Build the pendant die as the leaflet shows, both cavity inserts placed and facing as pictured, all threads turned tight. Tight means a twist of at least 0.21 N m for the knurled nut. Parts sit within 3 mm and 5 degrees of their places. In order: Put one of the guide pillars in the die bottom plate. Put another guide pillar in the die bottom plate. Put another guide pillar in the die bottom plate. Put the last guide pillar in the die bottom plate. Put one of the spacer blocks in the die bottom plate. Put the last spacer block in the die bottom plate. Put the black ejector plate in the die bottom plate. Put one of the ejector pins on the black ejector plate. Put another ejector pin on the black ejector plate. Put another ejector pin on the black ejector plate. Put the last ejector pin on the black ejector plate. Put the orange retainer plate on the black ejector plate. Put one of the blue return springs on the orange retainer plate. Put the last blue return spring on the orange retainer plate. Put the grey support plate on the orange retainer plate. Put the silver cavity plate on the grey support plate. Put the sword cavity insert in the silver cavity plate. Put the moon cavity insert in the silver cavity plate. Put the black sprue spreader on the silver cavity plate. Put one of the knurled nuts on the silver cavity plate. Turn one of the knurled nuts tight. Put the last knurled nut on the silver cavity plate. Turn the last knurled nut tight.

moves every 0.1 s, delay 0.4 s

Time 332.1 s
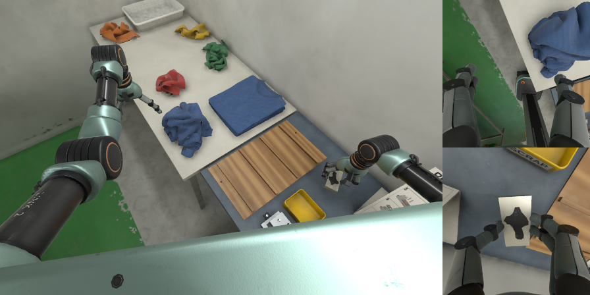C560 R612677318499600501414499550040t500472645i512529646m488529646e628590244 L422646374500600500599500514126t500575645i512426647m488426647e433592295

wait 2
B497502496
B487506486
R499497497 B474513471
B462520458
B453525449
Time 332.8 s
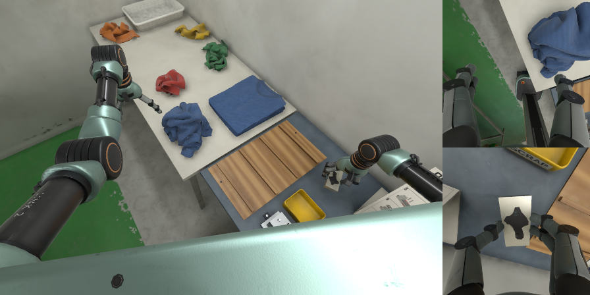C560 R612677318499600501414499550040t500472645i512529646m488529646e628590244 L422646374500600500599500514126t500575645i512426647m488426647e433592295

B448528444
B449528443
B455525449
B464520458
B476513471
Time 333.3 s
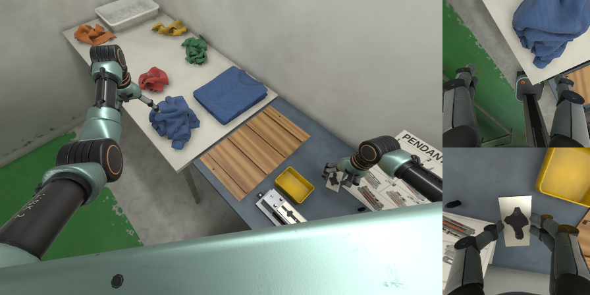C560 R611677317499600501414499550040t500472645i512529646m488529646e628589249 L422645373500600500599500514126t500575645i512426647m488426647e431593295

B489506486
hold
hold
hold
hold
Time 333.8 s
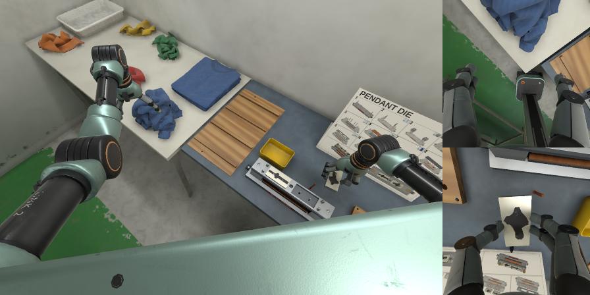C560 R612676319499600501414498550040t500472645i512529646m488528646e628591248 L422645375500600500599500514126t500575645i512426647m488426647e433591298

hold
hold
hold
hold
hold
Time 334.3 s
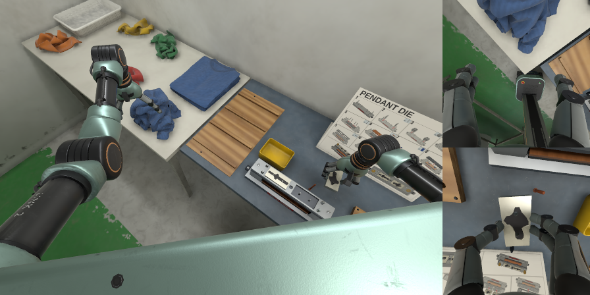C560 R612677318499600501414499550040t500472645i512529646m488529646e628590243 L422646374500600500599500514126t500575645i512426647m488426647e432592294

R495486497500497500500
R489475493500491500500
R480475488500480500500
R473481485500471500500
R472485485500466500500
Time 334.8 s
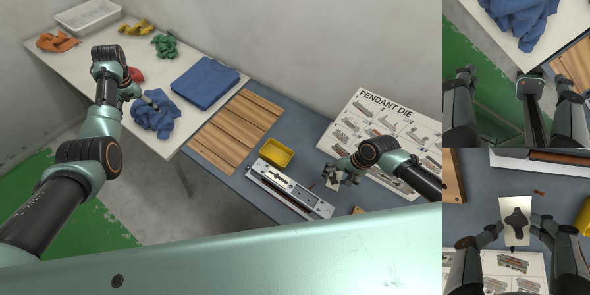C560 R612677318499600501413499550040t500472645i512529646m488529646e628590244 L422646374500600500599500514126t500575645i512426647m488426647e432592295

R475488486500464500500
R476490487500463500500
R477490487500464500500t500525491
R475490486500463500500
R474491485500463500500
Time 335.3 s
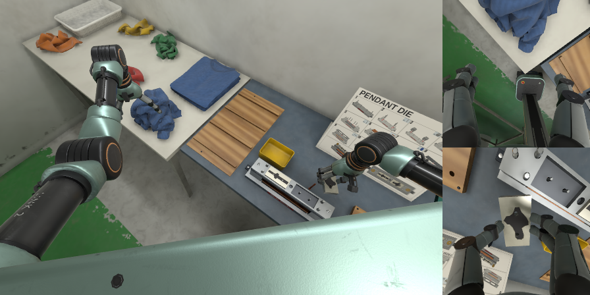C560 R600667312499600500400499505040t500472645i512529646m488529646e633579245 L422646374500600500599500514126t500575645i512426647m488426647e433592295

R471494485500464500500
R471500485500468500500
R479512489500479500500
R490522494500491500500
R496518497
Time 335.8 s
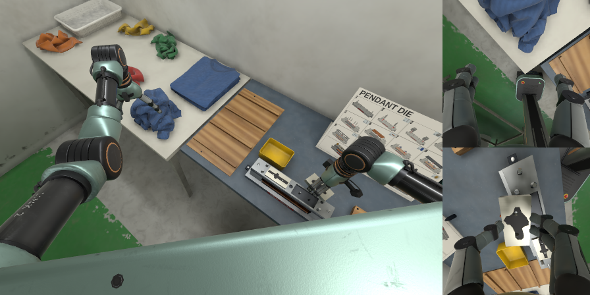C560 R587663305499600500420499440040t500472645i512529646m488528646e631585241 L422646374500600500599500514126t500575645i512426647m488426647e433592295

R499506499
hold
R500499499
hold
hold
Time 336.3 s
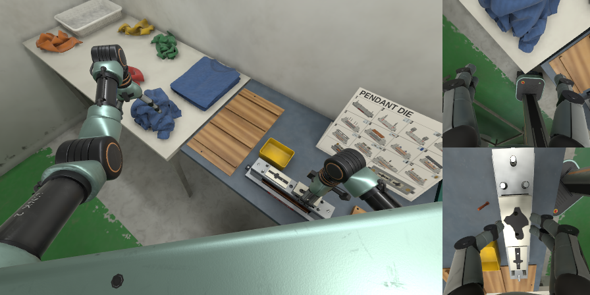C560 R580671302499600499438499421040t500472645i512529646m488528646e615604231 L422646374500600500599500514126t500575645i512426647m488426647e433592295

hold
hold
R498498499499500500500
R498500499 L499499498
R499501499
R499500498
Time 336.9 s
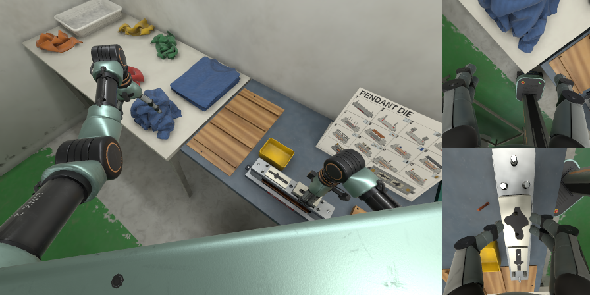C560 R580672302499600499438499421040t500472645i512529646m488528646e615605230 L422646374500600500599500514126t500575645i512426647m488426647e433592295

R499500498
R500501499
R500500499
R499499499
hold
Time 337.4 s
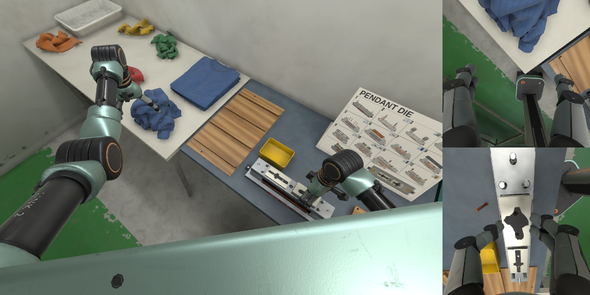C560 R580673302499600498438498421040t500472645i512529646m488528646e613606230 L422646374500600500599500514126t500575645i512426647m488426647e433592295

R499499499
hold
R499499499
hold
R500499499
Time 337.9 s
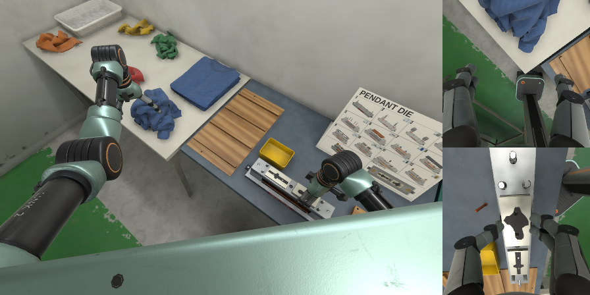C560 R580674302499600498438498421040t500472645i512529646m488528646e612607230 L422646374500600500599500514126t500575645i512426647m488426647e433592295

hold
hold
R499498498
hold
R499499498t500513497i500489498m500489498
Rt500501500i500500501m500500501
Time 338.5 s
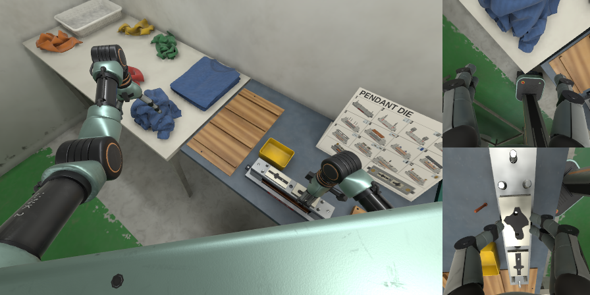C560 R580675302499600498438498421040t500472645i512529646m488528646e611607230 L422646374500600500599500514126t500575645i512426647m488426647e433592295

Rt500499500i500502500m500502500
R500499499t500498500i500503500m500503500
Rt500497499i500504499m500504499
Rt500495500i500505500m500505500
hold
hold
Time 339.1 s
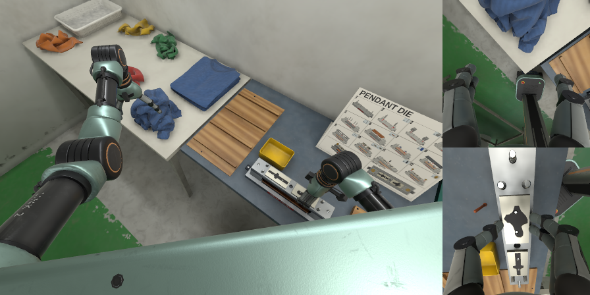C560 R580675302499600498438498421043t500470645i512530647m488530647e611607230 L422646374500600500599500514126t500575645i512426647m488426647e433592295

hold
Rt500499500
R499498499
R499495499
R500491499
R500487499
R500489499
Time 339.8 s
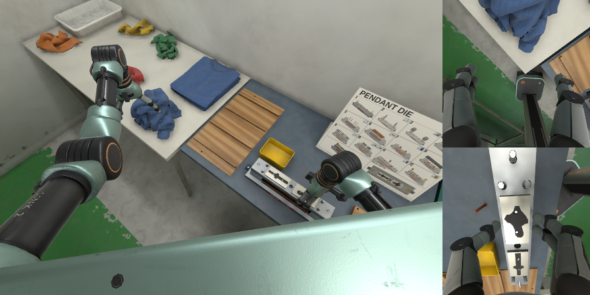C560 R580675302499600498438498421053t500464645i512535647m488535647e611607230 L422646374500600500599500514126t500575645i512426647m488426647e433592295

hold
R500498499
hold
hold
R504492502500505499500t500508500i500492500m500492500
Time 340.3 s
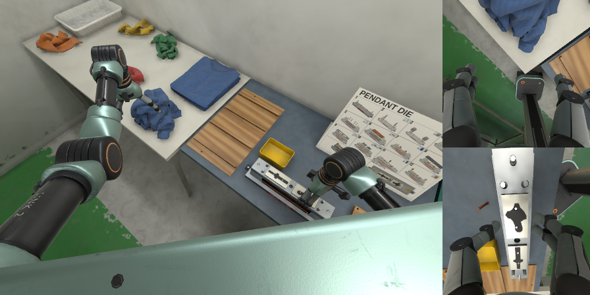C560 R580670302499600498438498421054t500464645i512535647m488535647e614605231 L422646374500600500599500514126t500575645i512426647m488426647e433592295

R510487507500511499500t500512500i500488500m500488500
R517491513500521500500t500512500i500488500m500488500
R522499516500530500500t500503499i500498499m500498499
R523503517501535500500t500511497i500492498m500492498
R522504516501536500500t500502500i500498500m500499500
R519503514501535500500t500510497i500491498m500491498
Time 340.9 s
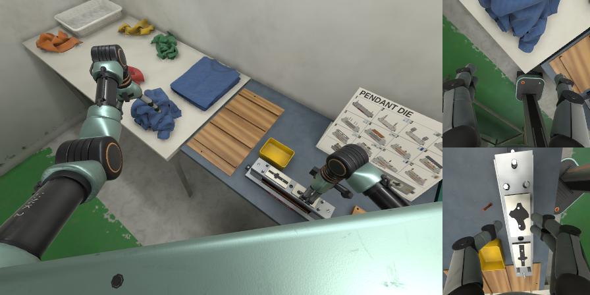C560 R582668304500600498432499426042t500470646i512529647m488529647e619601234 L422646374500600500599500514126t500575645i512426647m488426647e433592295

R518503513501535500500t500499502i500499501m500499501
R517503513500536500500t500504499i500497499m500496499
R517503513500537499500t500511497i500492498m500492498
R516503511500535499500t500497501i500501501m500501501
R515503511501535500500
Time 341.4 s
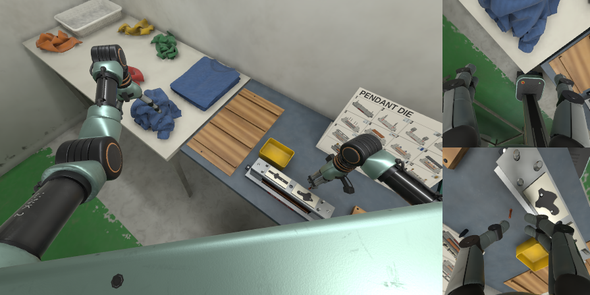C560 R593669312499600499402499480023t500480644i512521646m488521646e625594241 L422646374500600500599500514126t500575645i512426647m488426647e433592295

R515503511501536500500
R516503511500536499500
R515503512500535499500
R515503512500536499500
R516502512500536499500
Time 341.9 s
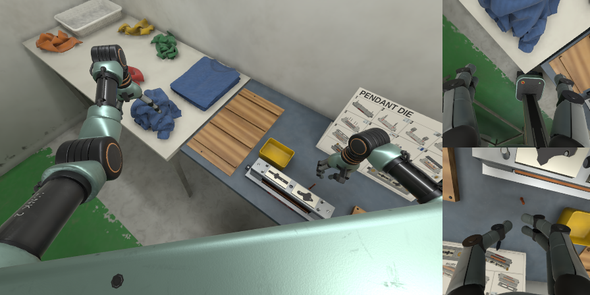C560 R603671320499600500411499546018t500482644i512517646m488517646e625594245 L422646374500600500599500514126t500575645i512426647m488426647e433592295

R516502512501535500500
R517503512501536500500
R518504512500536499500
R519504514500536499500
R519504515500536500500
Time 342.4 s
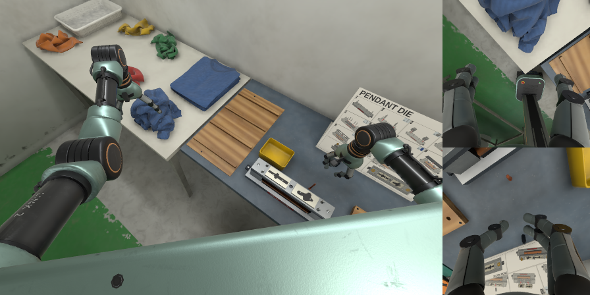C560 R612674327500600500460500592024t500479645i512520647m488520647e623597250 L422646374500600500599500514126t500575645i512426647m488426647e433592295

R521506517500536500500
R523508517500534499500
R519514514501525499500
R513518510501515499500
R506513504
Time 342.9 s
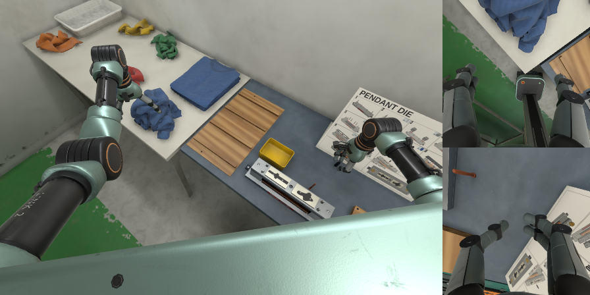C560 R622677335500600500526500596024t500479645i512520647m488520647e619600257 L422646374500600500599500514126t500575645i512426647m488426647e433592295

R501503500500502499500
hold
hold
R499509498501499500500
R499518499
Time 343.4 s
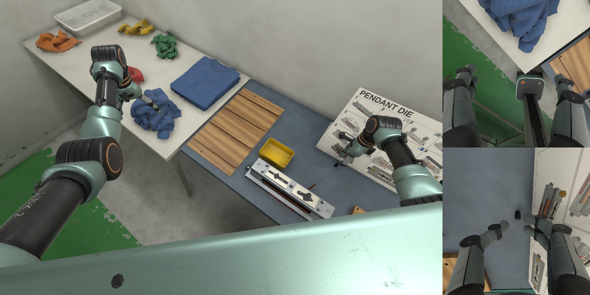C560 R631684342500600500562500578024t500479645i512520647m488520647e612604267 L422646374500600500599500514126t500575645i512426647m488426647e433592295

R499518499
R499512500
R499507499
hold
hold
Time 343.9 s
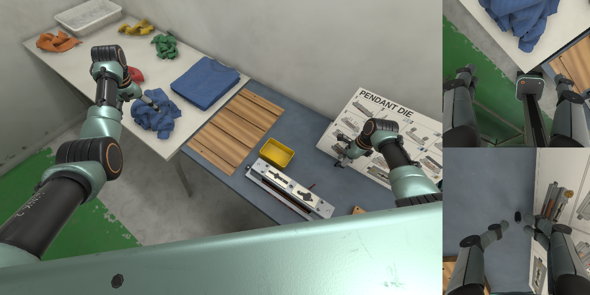C560 R631688342500600500562500579024t500479645i512520647m488520647e610605268 L422646374500600500599500514126t500575645i512426647m488426647e433592295

hold
Rt500505500i500495500m500495500
hold
Rt500505500i500495500m500495500
Rt500505500i500495500m500495500
Rt500505500i500495500m500495500
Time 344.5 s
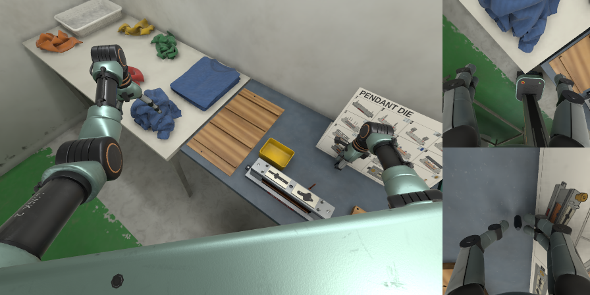C560 R631692342500600500562500579024t500479645i512520647m488520647e608607270 L422646374500600500599500514126t500575645i512426647m488426647e433592295

Rt500505500i500495500m500495500
Rt500505500i500495500m500495500
Rt500502500i500495500m500495500
Ri500498499m500498499
Rt500505498i500496498m500497498
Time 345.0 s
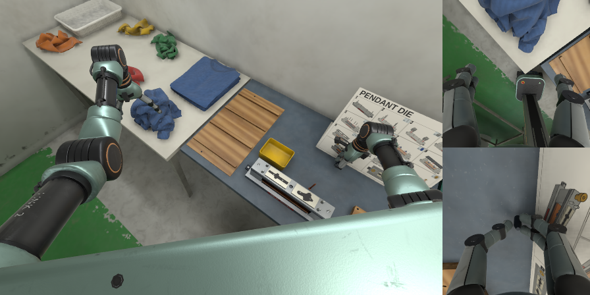C560 R631692342500600500562500579010t500486645i512513647m488513647e608607269 L422646374500600500599500514126t500575645i512426647m488426647e433592295

Rt500506497m500497498
Rt500507497i500495498m500496498
Rm500496499
Rt500505498m500497499
hold
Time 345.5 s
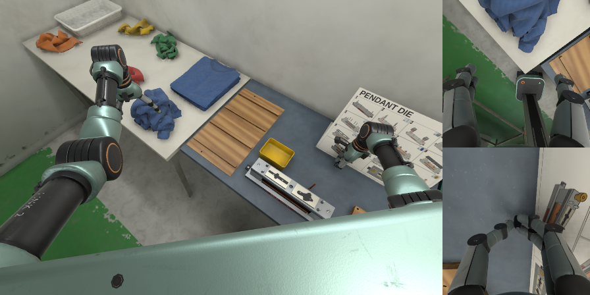C560 R631692342500600500562500579004t500488646i512510647m488509647e608607269 L422646374500600500599500514126t500575645i512426647m488426647e433592295

R498491498
R497478498500499500500
R491471494500491500500
R478471488500478500500
R470476484500469500500
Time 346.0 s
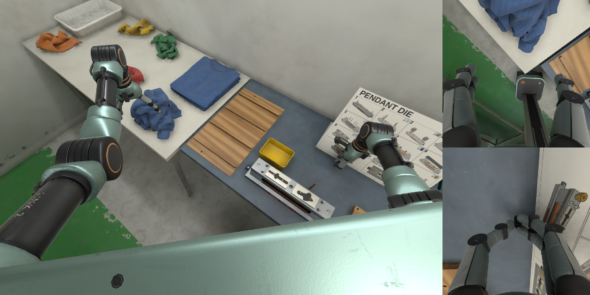C560 R631692342500600500562500579003t500489645i512510647m488509646e608607269 L422646374500600500599500514126t500575645i512426647m488426647e433592295

R469483484500465500500m500496499
R472488485500463500500
R474490487500462501500
R476491487500462501500
R478491488500464500500
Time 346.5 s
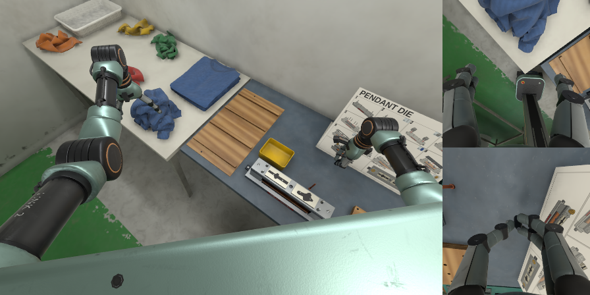C560 R623680338501600501538499593003t500489645i512510647m488509646e615603260 L422646374500600500599500514126t500575645i512426647m488426647e433592295

R478491488500464500500
R478491488500463501500
R479492488500463501500
R479492489500463500500
R479492489500462500500
